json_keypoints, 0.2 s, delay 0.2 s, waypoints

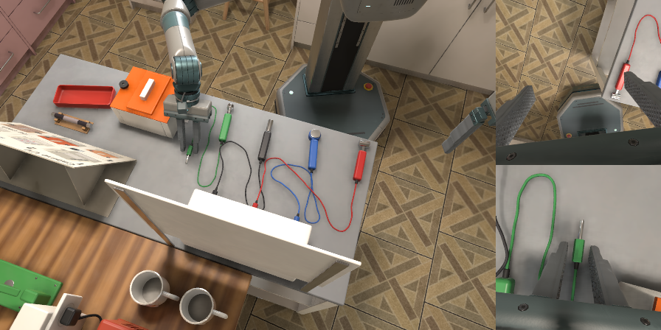R 477 -653 18, 41 -11 -91, -27 -96 0, 30. L 689 3 331, 0 0 -100, 0 -100 0, 128. Base. Camera 999 -512 995, -42 3 -91, 9 100 -1
{"right": {"points": [427.6, -639.4, 126.3, 483.5, -628.6, 17.7, 469.8, -677.1, 17.5]}, "left": {"points": [689.2, 2.4, 450.9, 689.0, -71.4, 330.7, 688.9, 76.6, 331.0]}, "base": [0.0, 0.0, 0.000]}

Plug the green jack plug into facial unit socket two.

{"right": {"points": [428.0, -640.2, 125.3, 479.8, -643.5, 16.6, 474.4, -663.1, 16.5]}, "left": {"points": [689.6, 2.2, 450.6, 689.5, -71.7, 330.5, 689.5, 76.3, 330.6]}, "base": [-0.2, 0.1, -0.001]}
